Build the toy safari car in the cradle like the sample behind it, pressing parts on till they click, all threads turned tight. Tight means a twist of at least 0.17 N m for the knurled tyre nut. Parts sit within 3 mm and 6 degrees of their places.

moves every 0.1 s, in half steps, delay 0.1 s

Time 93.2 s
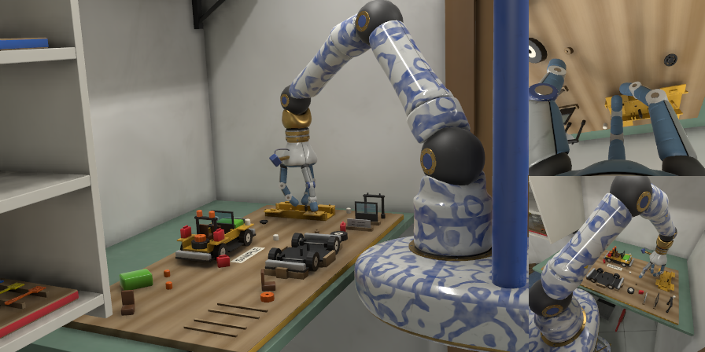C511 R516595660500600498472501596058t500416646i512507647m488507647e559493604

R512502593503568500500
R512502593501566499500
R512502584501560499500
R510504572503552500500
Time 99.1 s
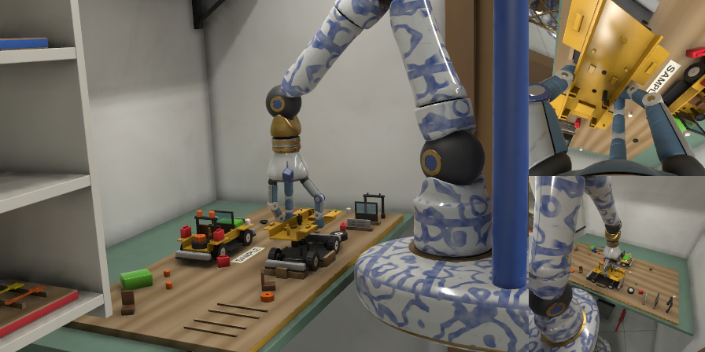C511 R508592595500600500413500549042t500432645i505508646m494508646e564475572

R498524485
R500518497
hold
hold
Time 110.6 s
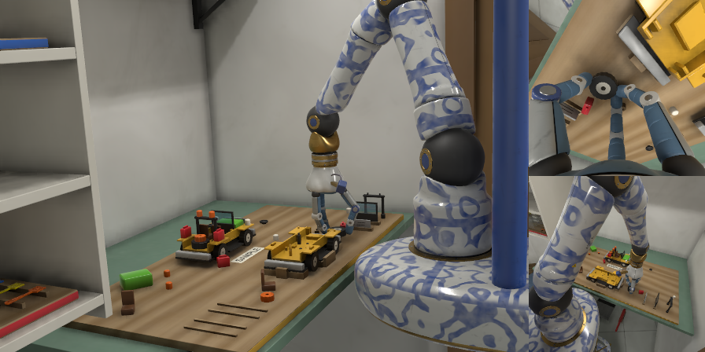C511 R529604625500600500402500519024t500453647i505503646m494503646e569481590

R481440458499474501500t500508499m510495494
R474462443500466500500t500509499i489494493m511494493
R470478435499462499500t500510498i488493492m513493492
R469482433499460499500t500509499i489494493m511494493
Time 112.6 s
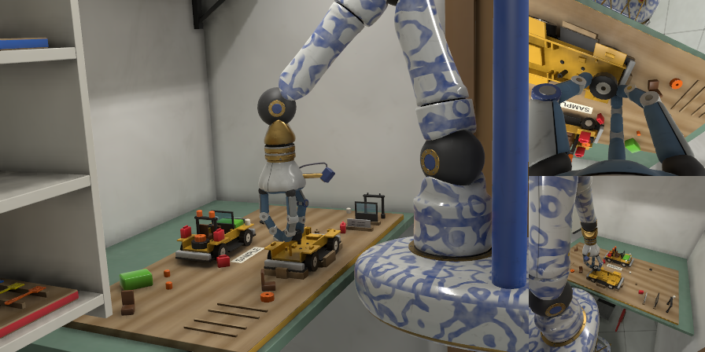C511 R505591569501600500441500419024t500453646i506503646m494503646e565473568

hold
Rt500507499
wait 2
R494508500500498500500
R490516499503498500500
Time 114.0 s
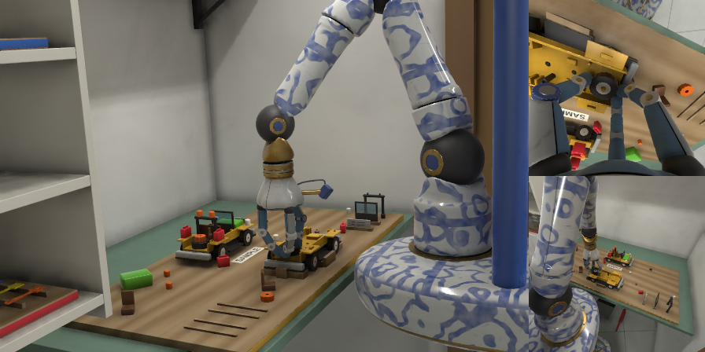C511 R503599569500600501441501419025t500453646i506503646m494503646e558477574

hold
hold
hold
Rt500490500i503502500m497502500
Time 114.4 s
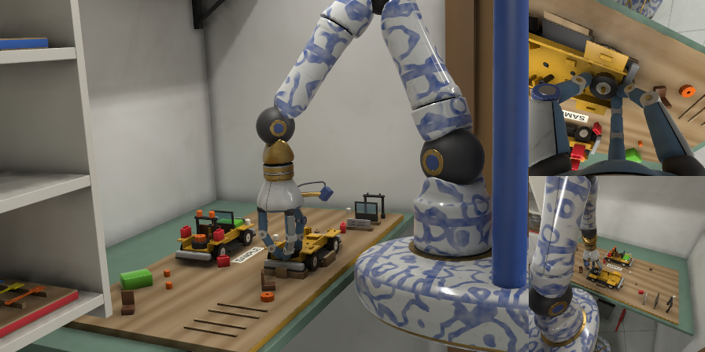C511 R503600569500600501441501419025t500453646i506503647m494503647e558477574

hold
Rt500491500
Rt500494500i503502500m497502500
Rt500499500i503502500m497502500
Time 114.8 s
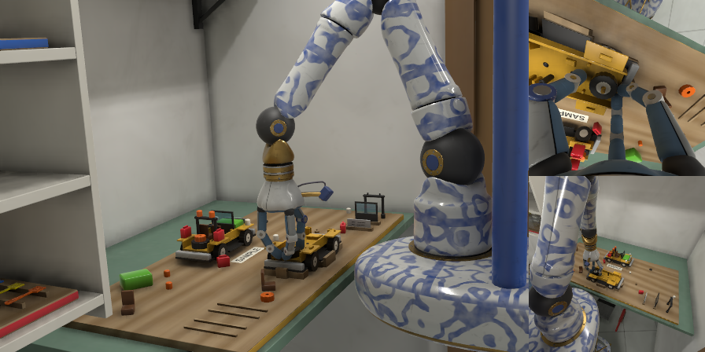C511 R503600569500600501441501419035t500444646i508505646m491505646e558477574

hold
Rt500502500i503502500m497502500
Ri503502500m497502500
Ri503502500m497502500
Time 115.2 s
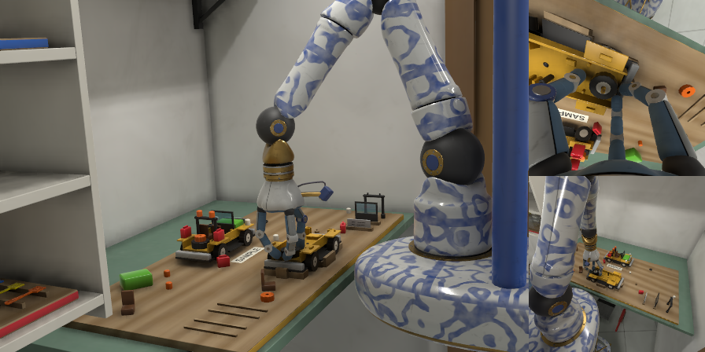C511 R503600569500600501441501419040t500443647i511507646m488507646e558477574

Ri503502500
Ri502501500
hold
R500498500
R500490500
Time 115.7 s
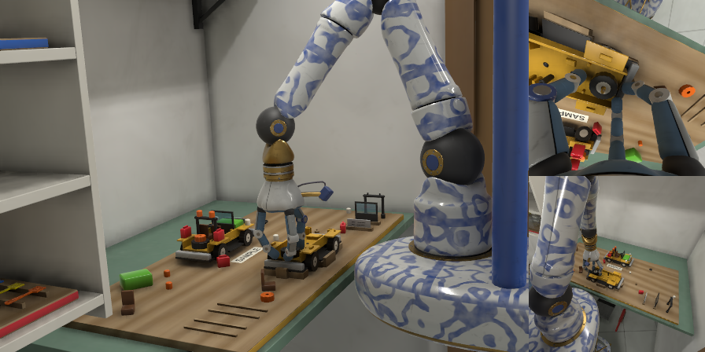C511 R503600569500600501441501419044t500444647i515509646m486509646e558477574

R500482500
R500480500
R500482500
R500488500
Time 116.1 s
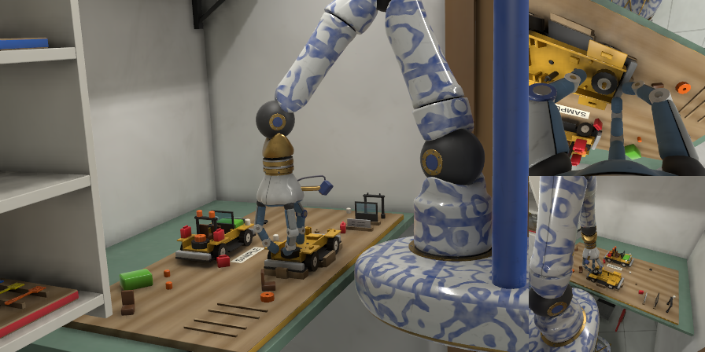C511 R503596569500600501441501419044t500444647i515509646m486509646e560476572

hold
hold
hold
R500488500t500507500i508504500m492504500
R500476497t500512500
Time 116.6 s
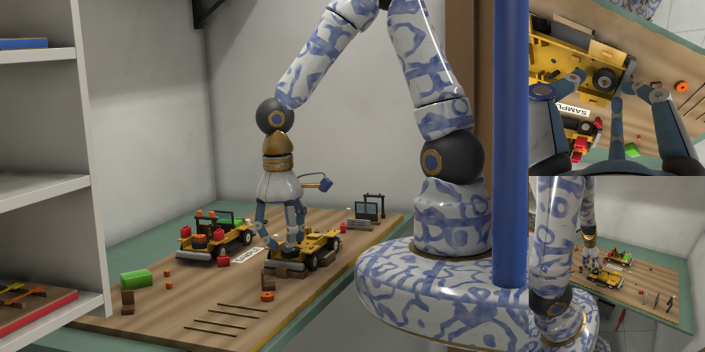C511 R503595569500600501441501419044t500444647i515509646m486509646e561475571

R495466479500494500500t500513500m493504500
R488466454499486499500t500512500
R481492429499480499500t500512500
R478520415500476500500t500512500
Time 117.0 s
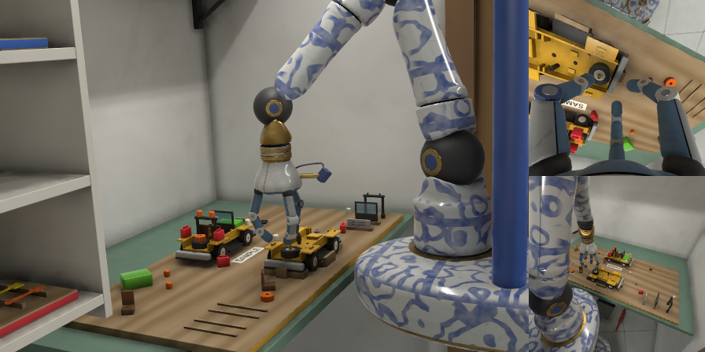C511 R502589564500600501445501417046t500457647i522512646m478513646e563473567

R475538409499472501500t500512500
R476540408497472500500t500504499i493496498m507496498
R478536417497476500500t500518492i475486486m525486486
R482530434499482501500t500503500i501501500m499501500
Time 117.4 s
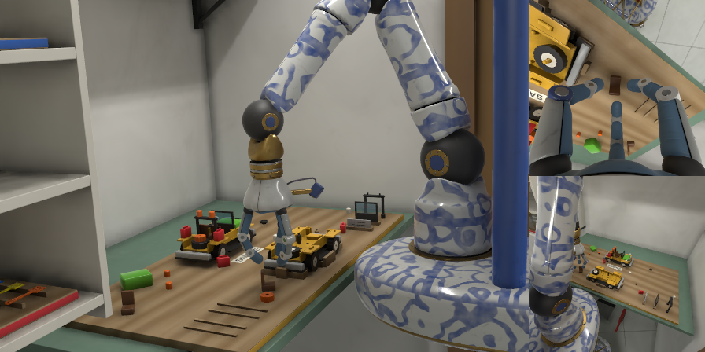C511 R498595546501600500462501408037t500471647i522512646m478512646e552477568

R490526461499488501500t500513496i489494494m511494494
R496522480t500494504i514508507m486508507
R498514493
Rt500493503
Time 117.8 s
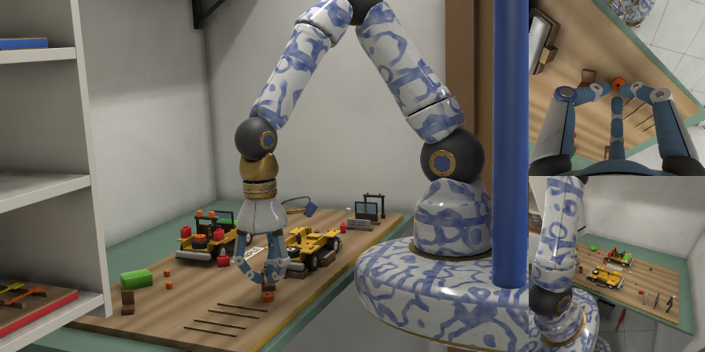C511 R495601536500600500471500404014t500481643i511506642m489507642e543481568

hold
hold
hold
R500512500501498499500
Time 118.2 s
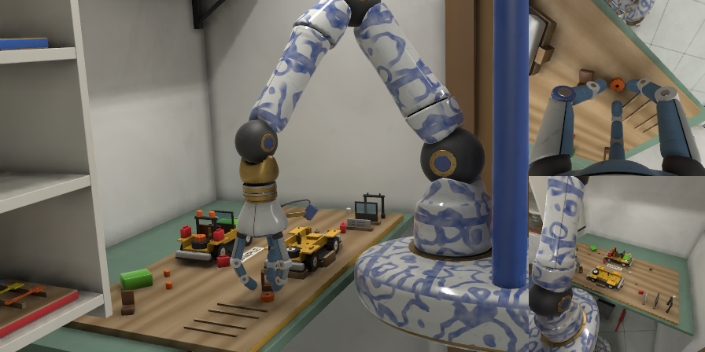C511 R495602536500600499470499404035t500474646i522512647m478513647e543481568

R499524499
R499530499m499500500
R500526500
R500516500
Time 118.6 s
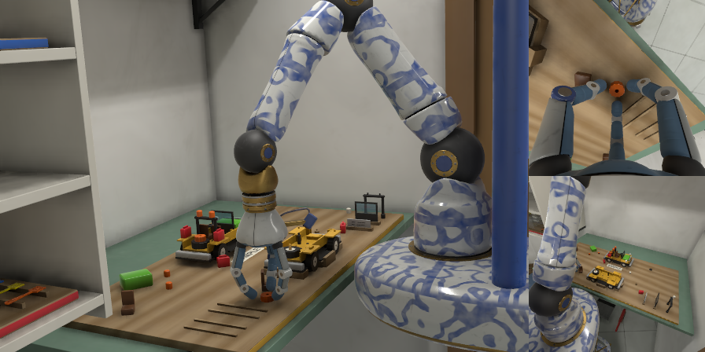C511 R495607535501600500471500404035t500474646i522513647m478513647e539483568

hold
Ri501501500
hold
Rt500502500i497499500m502500500
Rt500505500i496498500m504498500
hold
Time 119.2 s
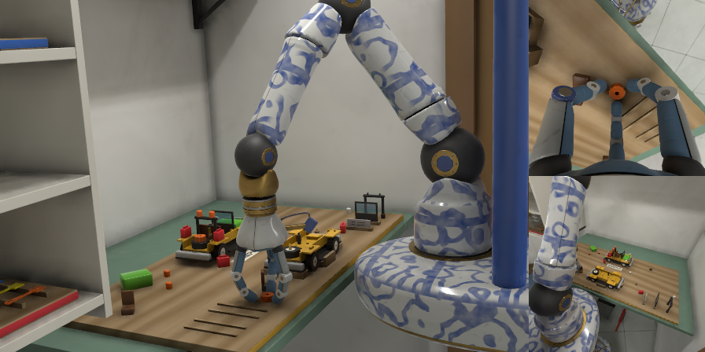C511 R495608535501600500471500404034t500475646i522512647m478512646e538484567

Rt500505500i495498500
Rt500505500i495497500m504498500
Rt500505500i495497499m504498500
Rt500505500i494497499m504498500
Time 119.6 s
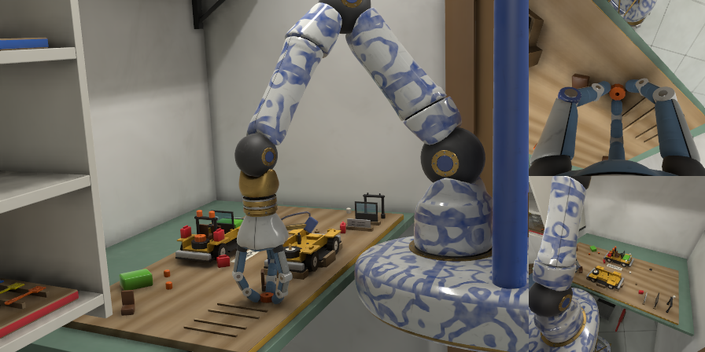C511 R495608535501600500471500404025t500482646i520511647m482510646e538484568

Rt500505500m504498500
Rt500505500m504498500
Rt500501500i498499499m501500500
Rt500504498i492495497m506497497
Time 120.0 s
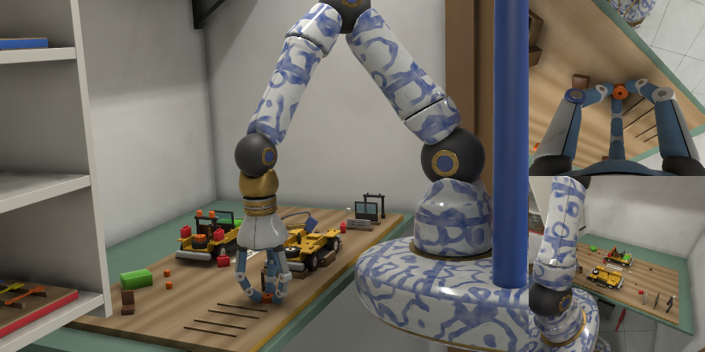C511 R495608535501600500471500404020t500486647i520511648m485509647e538484568

Rt500507496i487492494m510494494
R499500501t500510494i483490491m513492492
R499490501i483491492
R500472503500498500500
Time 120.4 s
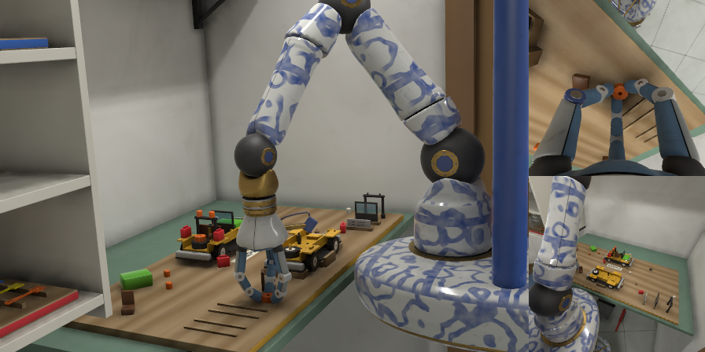C511 R495608535501600500471500404018t500487646i518510647m486507646e538484568

R505446510500492500500i485492493m512494494e542480511
R506432520500486500500t500509496i485491493
R510444534500476500500m513495494
R515468543500466500500
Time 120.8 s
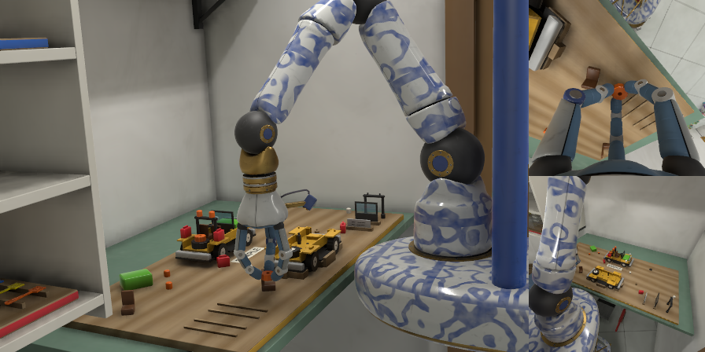C511 R496597538500600500478500402017t500487646i518511647m486507646e546480569

R518484549499460499500
R518490549499460499500
R516492547500462500500
R515492549500462500500
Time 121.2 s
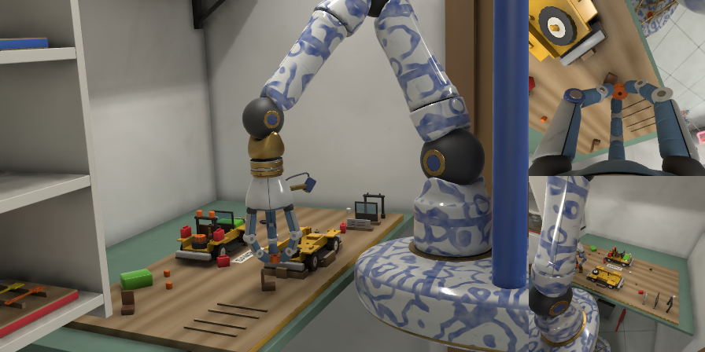C511 R499593548501600500506500400017t500487646i518511647m486507646e554478573

R518492549500460500500
R518492549500460500500
R516490547500462500500
R515490549500462500500
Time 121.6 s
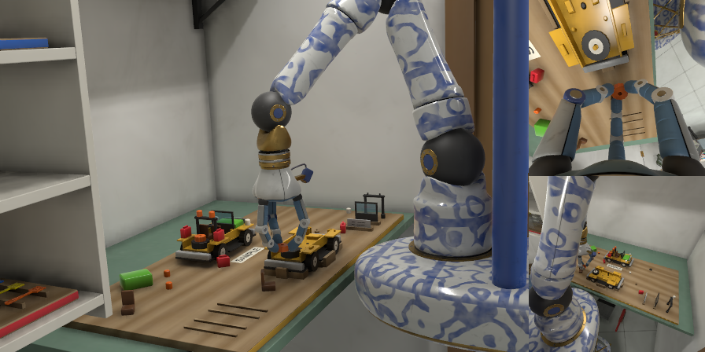C511 R502591559500600500534500406017t500487646i518511647m486507646e561477576

R516492550500462500500e532502527
R516492547500462500500e532504530
R515492543500464500500
R514496538500470500500
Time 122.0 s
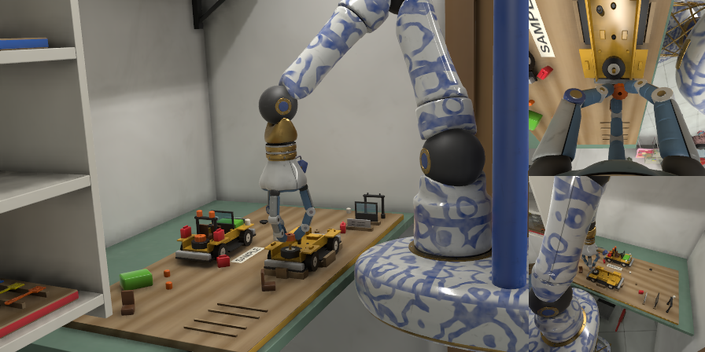C511 R505590569500600500559500419017t500487646i518510647m486507646e568477582

R510506525500480500500
R505514513500488500500
R502512504
hold
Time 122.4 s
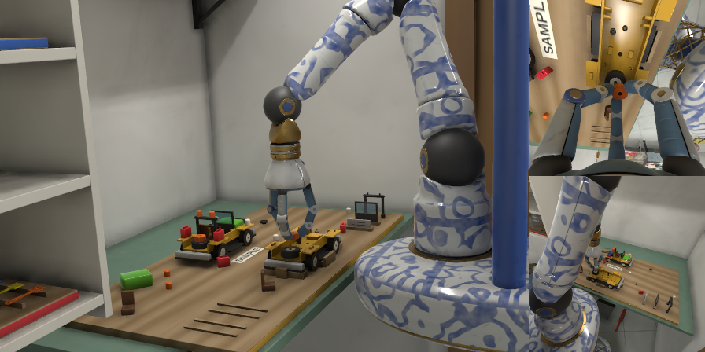C511 R507591573500600500569500428017t500487646i518510647m486507646e571478586

hold
hold
hold
R494504500501500499500
R490510502503502494500
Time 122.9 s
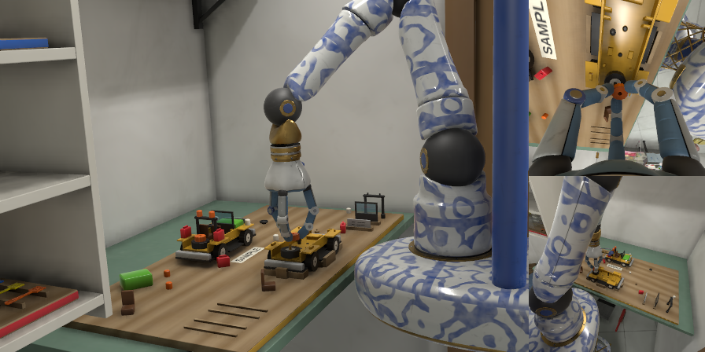C511 R507591574500600500569500428017t500487646i518510647m486507646e570479586

R490514502501502493500i485490492m513496494
R493516502501500496500
R497516500
R499514499
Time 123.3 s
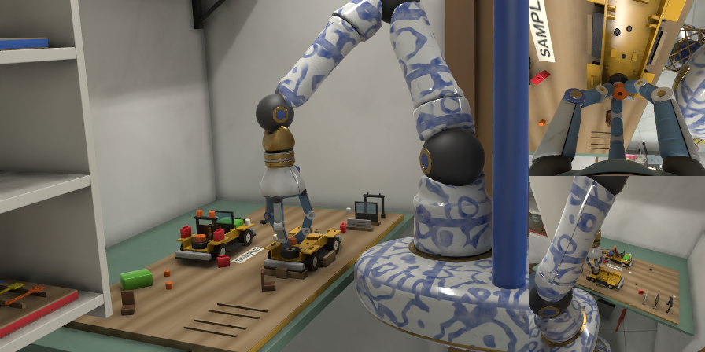C511 R505594574504600501569498427017t500487646i519510647m487508646e565481589

R500510500
hold
hold
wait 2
R500502500503546500500t500513493i479489488m517492490
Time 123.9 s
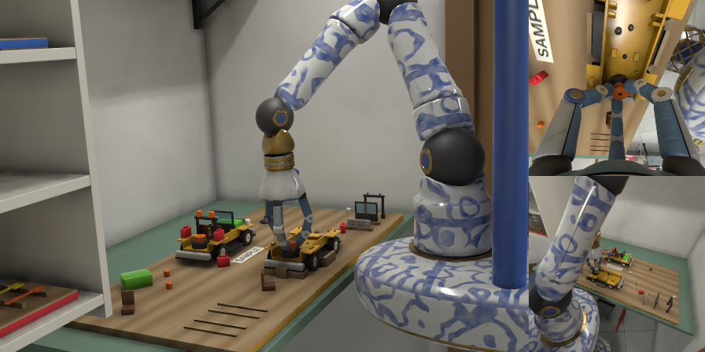C511 R505596574504600501569498427017t500487646i519510647m487508646e564481589

R500502500503590500500i478488488m518491490
R500502500504612501500t500514493
R500502500504614501500i477489487
R500502500507614501500
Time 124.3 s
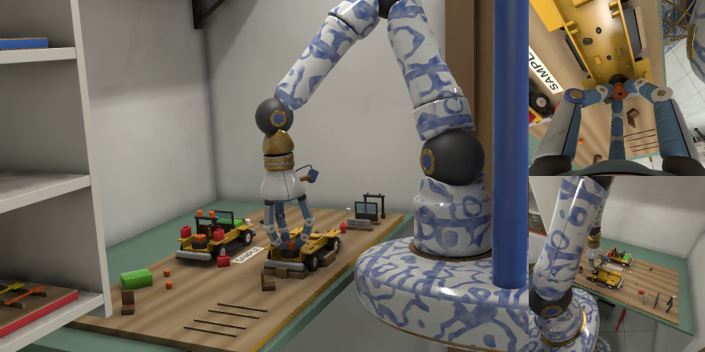C511 R505596574504600501514500401017t500487646i519509647m487508645e563479583

R499502499506614500500
R499500499504614501500
R497500500506614503500
R496502499506614503500
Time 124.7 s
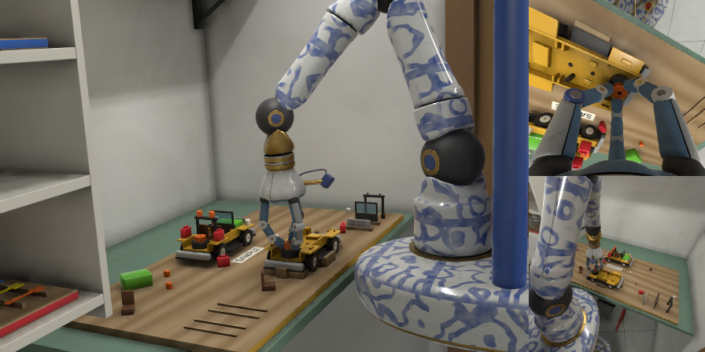C511 R506596574504600501438503422017t500486646i519508647m488507645e561476575

R494502497506612503500i476492487m516492491
R494500497504612501500
R494500497506614503500t501516491i476493488m515493492
R493502499506614503500
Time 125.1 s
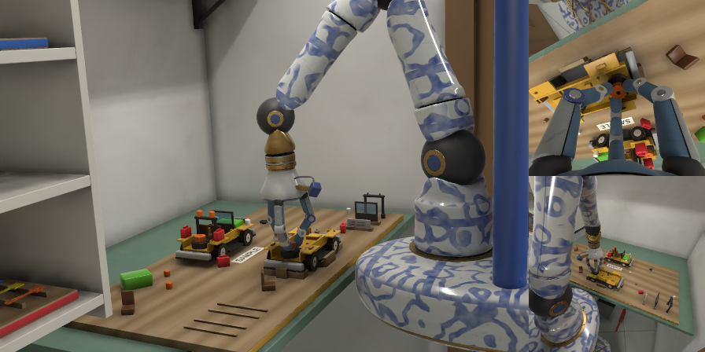C511 R506596574505600501401505491017t500485647i518508646m487505645e560475570

R493500499506614503500
R492500500506614503500t501517491i479493490m518495491
R492502500506614503500
R492502500506614503500t501517491i481491490m519496490
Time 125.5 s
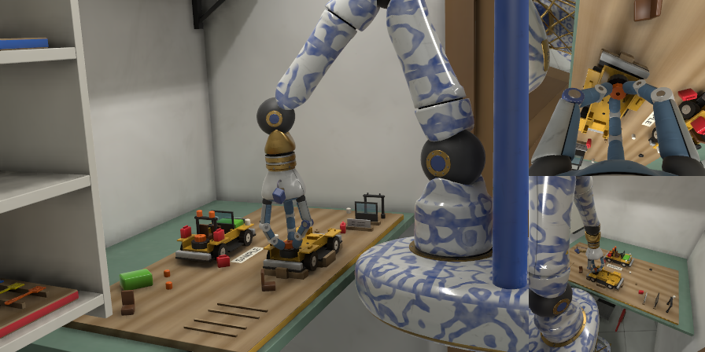C511 R506596574504600501425503566017t500485646i516509646m485504646e559474566

R492502503506614503500
R492502503506612503500i483490490m521496489e494500497
R494502503506614503500
R493502505506614503500
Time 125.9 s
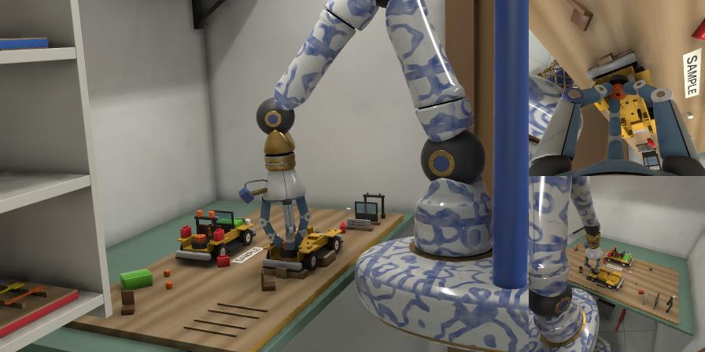C511 R506596573504600501496499600017t500485646i516510645m485505646e558474564

R493502505506614503500
R495502506507612501500i483488491m522496489
R496500504506606500500
R497500506504568501500
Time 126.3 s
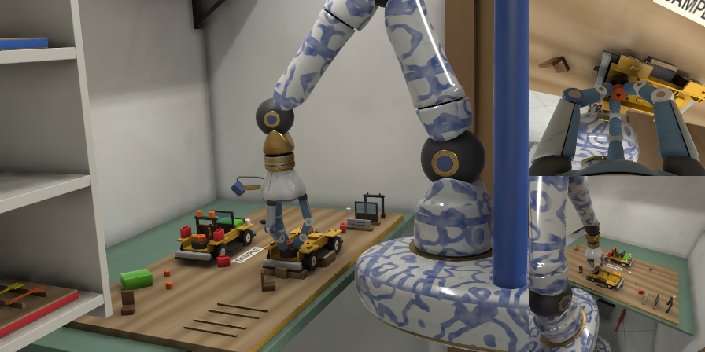C511 R506596573504600501570496572017t500486646i516510646m485505646e558474562

R497502506501528501500i483487489
hold
hold
Rt500512495i487490493m516495492
Rt500504498i495496498m506499498
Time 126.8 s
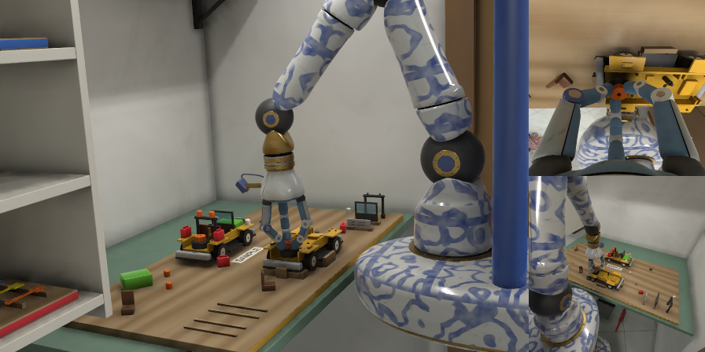C511 R506596573504600501583496555017t500486645i516510646m485506646e557474561

Rt500499500i501500500m500501500
Rt500499500i501501500m499501500
Rt500499500i502501500
Rt500498499i503501500m500501499
